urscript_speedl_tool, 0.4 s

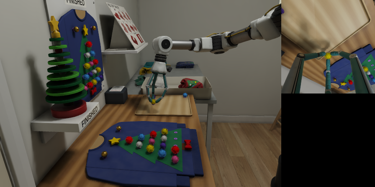R 47 382 995, -20 97 -15, 16 -12 -98, 21, tips 0 -17 199, 14 8 199, -15 9 199. Base. Camera 1281, -2 32 95, 100 6 0

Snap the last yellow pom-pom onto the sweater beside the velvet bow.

speedl(in_tool([0.008, 0.232, 0.027, -0.05, 0.02, -0.13]), a=5)
rq_move(246)
set_thumb([0.000, 0.000, 0.000])
set_index([-0.003, 0.002, 0.001])
set_middle([0.000, 0.000, 0.000])
set_base([0.000, 0.000, 0.000])
